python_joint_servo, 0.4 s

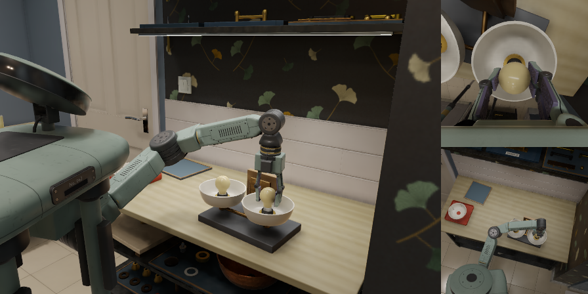R joints 20 116 80 71 68 106 -88, 508 -485 990, 1 -1 -100, -15 -99 1, 51. Torso joints 537. Base. Camera -504 -594 1455, 93 24 -29, 26 -97 1
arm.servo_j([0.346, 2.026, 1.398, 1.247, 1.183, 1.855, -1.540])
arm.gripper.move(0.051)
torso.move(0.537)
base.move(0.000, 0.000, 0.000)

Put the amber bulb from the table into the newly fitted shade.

arm.servo_j([0.362, 1.969, 1.327, 1.245, 1.256, 1.911, -0.668])
arm.gripper.move(0.047)
